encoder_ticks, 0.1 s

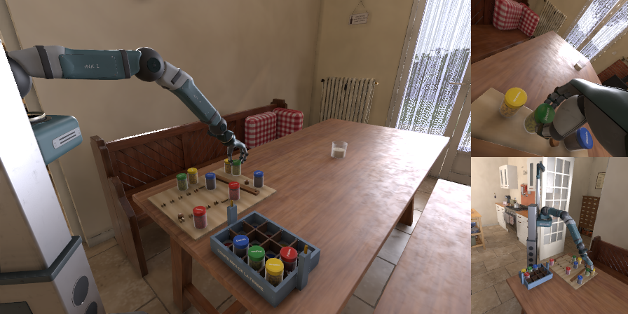R joints 52 82 57 3 9, 524 -550 837, 8 5 -100, 52 -86 0, 39, tips 15 20 124, 24 74 125, 6 74 125. Torso joints 793. Base. Camera -525 -482 1303, 92 -6 -39, -7 -100 -2
2634,2981,2699,2085,2152,39,15,20,124,24,74,125,6,74,125,793,0,0,2048

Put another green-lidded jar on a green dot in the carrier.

2668,2925,2776,2064,2152,25,16,32,122,23,67,124,6,68,124,793,0,0,2048
